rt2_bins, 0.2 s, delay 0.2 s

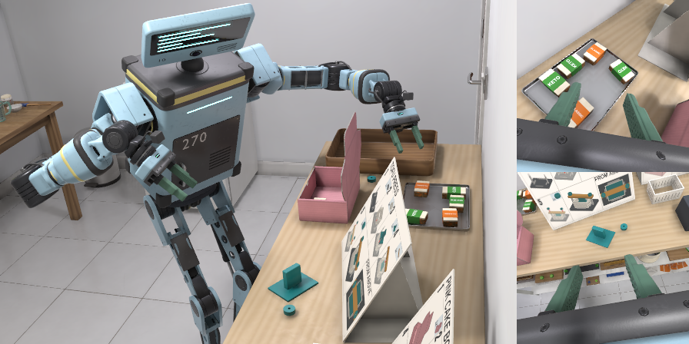R 471 -312 291, 60 42 -68, 57 -82 0, 58. L 574 431 169, 70 -33 -63, -43 -90 -1, 59. Base. Camera 1683 -974 974, -73 53 -43, 63 77 -11

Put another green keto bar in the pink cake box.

0 128 128 128 128 128 128 121 128 128 128 128 128 128 119 143 147 113
